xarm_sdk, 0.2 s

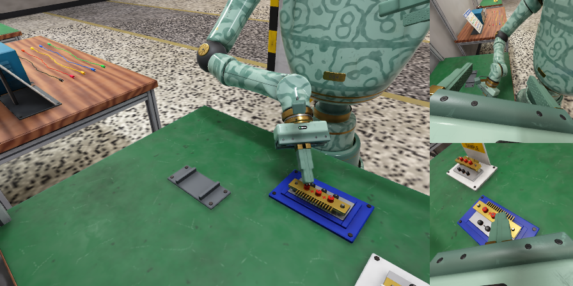R 499 21 68, 68 40 -62, 51 -86 0, 0. L 376 107 374, -22 -89 -40, -89 35 -30, 110. Camera 977 81 489, -70 -42 -58, -48 88 -6
right.set_servo_cartesian([498.9, 20.6, 67.8, -179.8, -51.8, 30.6])
right.set_gripper_position(0)
left.set_servo_cartesian([375.9, 107.3, 374.1, -142.6, -60.2, -145.3])
left.set_gripper_position(850)

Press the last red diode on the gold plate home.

right.set_servo_cartesian([498.5, 20.6, 58.9, -179.8, -51.8, 30.6])
left.set_servo_cartesian([375.7, 107.1, 374.2, -142.6, -60.1, -145.4])
